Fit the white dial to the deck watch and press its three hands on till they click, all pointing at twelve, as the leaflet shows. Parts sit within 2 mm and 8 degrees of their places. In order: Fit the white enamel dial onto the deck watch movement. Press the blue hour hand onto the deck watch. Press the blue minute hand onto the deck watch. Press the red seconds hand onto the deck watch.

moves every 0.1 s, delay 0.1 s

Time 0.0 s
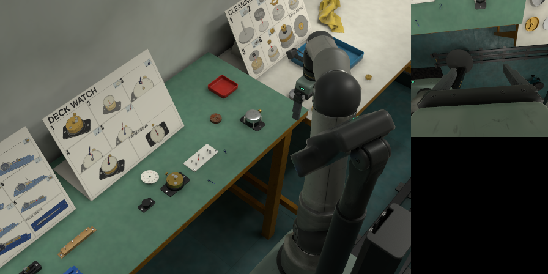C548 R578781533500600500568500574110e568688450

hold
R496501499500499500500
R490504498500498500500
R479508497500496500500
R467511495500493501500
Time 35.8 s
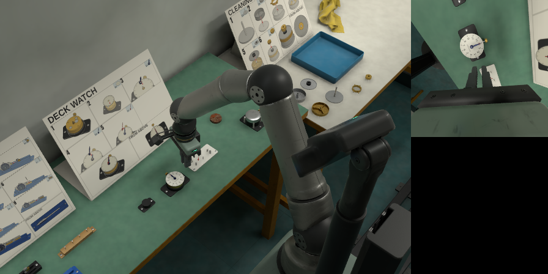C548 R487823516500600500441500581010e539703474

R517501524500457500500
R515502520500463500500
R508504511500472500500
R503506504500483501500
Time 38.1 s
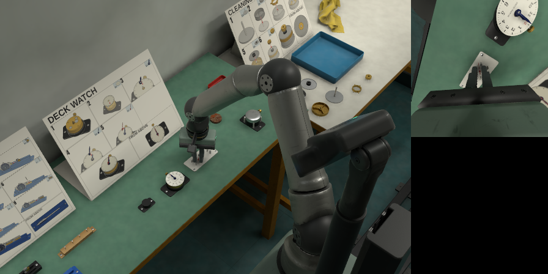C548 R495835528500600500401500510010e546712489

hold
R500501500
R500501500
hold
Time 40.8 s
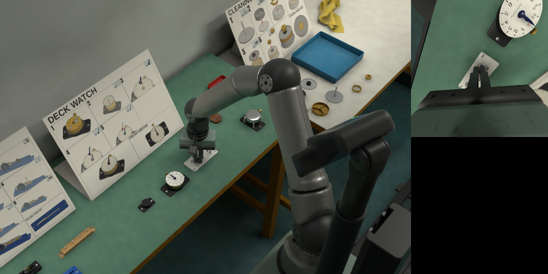C548 R495836528500600500400500507004e546712489

R500473500500506500495
R498476497500522500500
R495485494500538500500
R489493489500545500500
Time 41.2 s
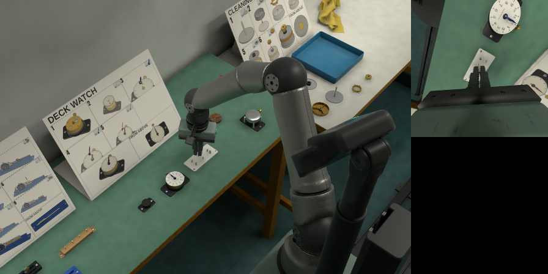C548 R495825527500600500403500523003e548707484

R485497484500546500500
R484499482500547499500
R484500483500547499500
R484500483500547500500
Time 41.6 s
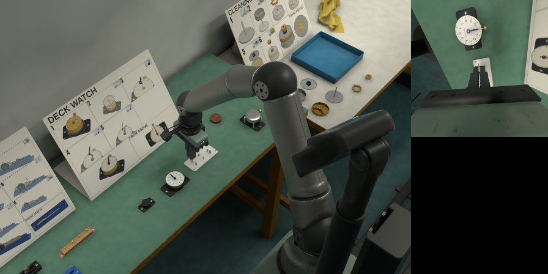C548 R489823521500600500441500581003e540704476

R484500482500547500500
R484500482500547500500
R483500482500547500500
R484501482500545500500
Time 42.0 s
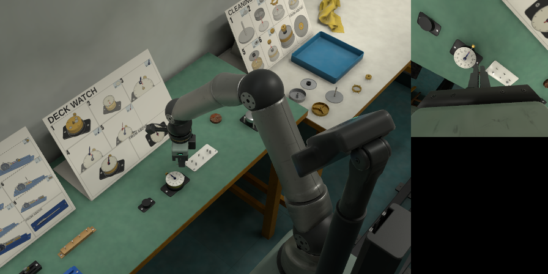C548 R482823513500600500510500599003e532703469

R486503484500541500500
R492504491500530501500
R497505497500518501500
R500507499500508500500
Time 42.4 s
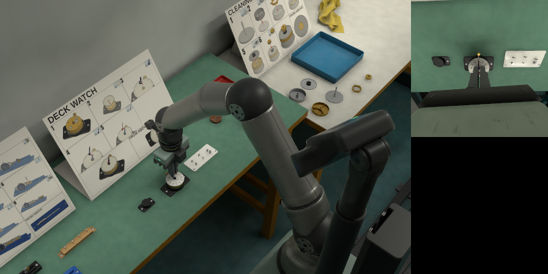C548 R476824507500600500565500576003e525704462

R499508499500502500500
hold
hold
hold
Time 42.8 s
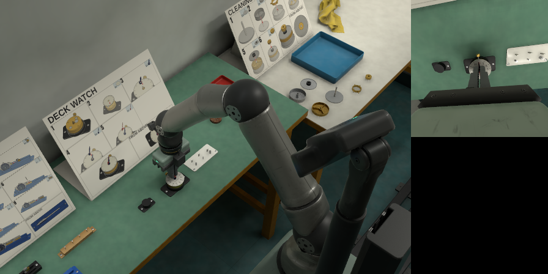C548 R476827506500600500570500571003e524705463

R500502500
R500504500500501500500
R500504500
R500503500
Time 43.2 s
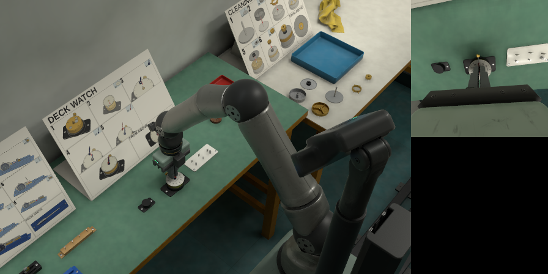C548 R476828506500600500571500571003e524705463

R500503500
R500505500
R500507500
R500508500
R500508500
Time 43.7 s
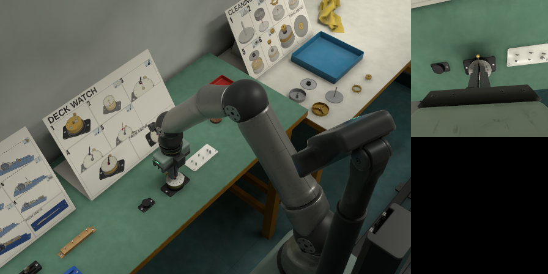C548 R476828506500600500571500571003e523705464

hold
R500509500
R500508500
R500505500
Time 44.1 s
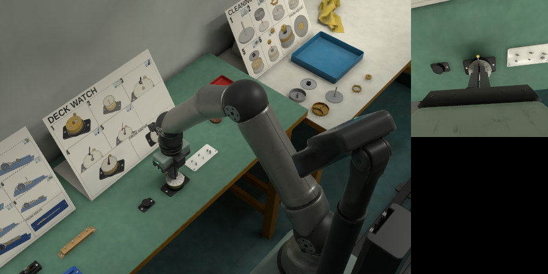C548 R476828506500600500571500571003e523706464

R500502500
R500500500
R500499500
R500498500
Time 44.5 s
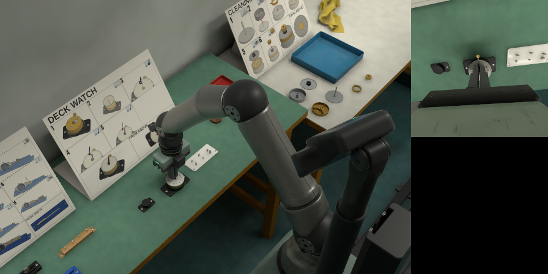C548 R476828506500600500571500571003e523705463

hold
hold
hold
hold
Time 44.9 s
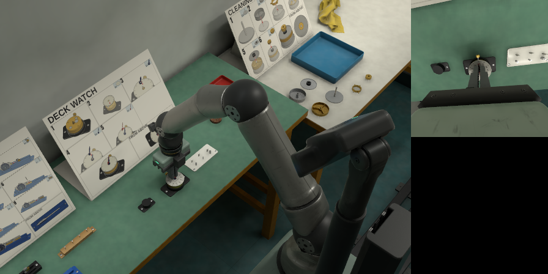C548 R476828507500600500571500571003e523705463

R500500500
hold
hold
hold
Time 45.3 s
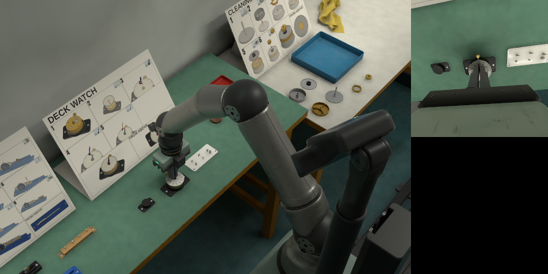C548 R476828507500600500571500571003e523705463

R500500500500500500510
R500500500500500500506
hold
hold
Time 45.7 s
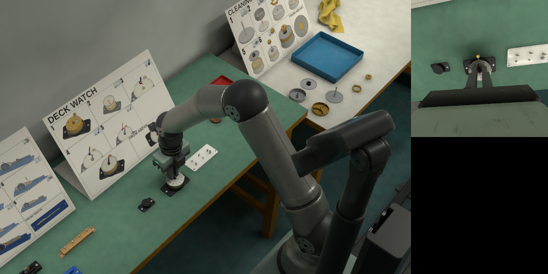C548 R476828507500600500571500571008e523705463

R500498500
R500493500
R501486500500500500540
R501477500500500499540
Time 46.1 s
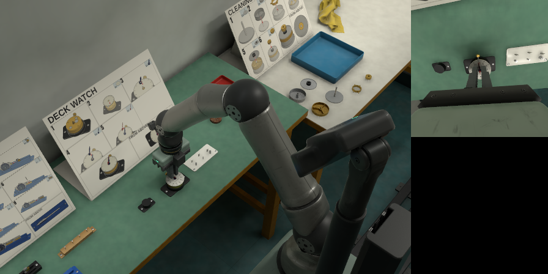C548 R476826507499600500571500571008e524705463

R500471500500500500540
R500469499500500500535
R500472500
R500480500
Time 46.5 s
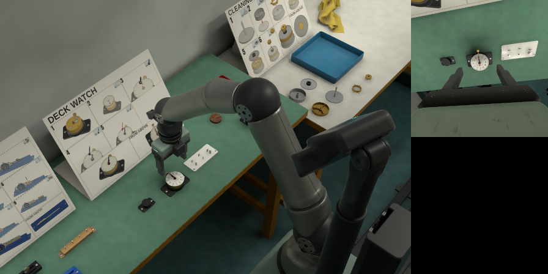C548 R476813506500600501571500571080e529700459

R500489500
hold
hold
R500500500
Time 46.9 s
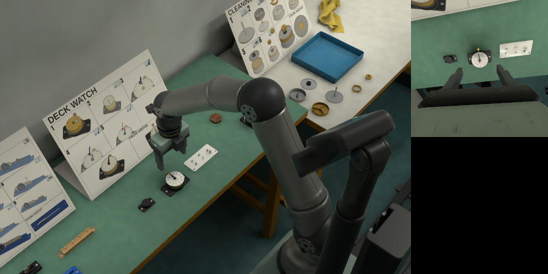C548 R476809506500600501571500571080e531698457

hold
hold
hold
hold
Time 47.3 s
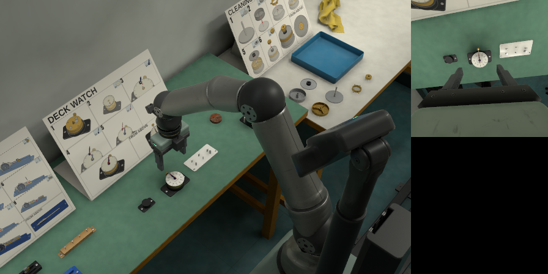C548 R476809506500600500571500571080e531698457

hold
hold
hold
hold
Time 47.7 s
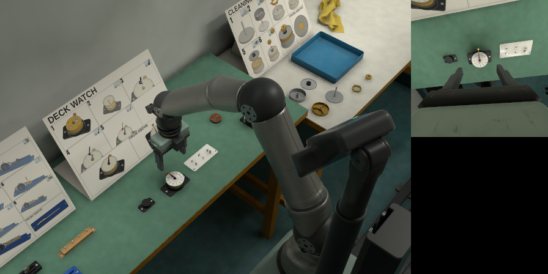C548 R476809506500600500571500571080e531698457

done
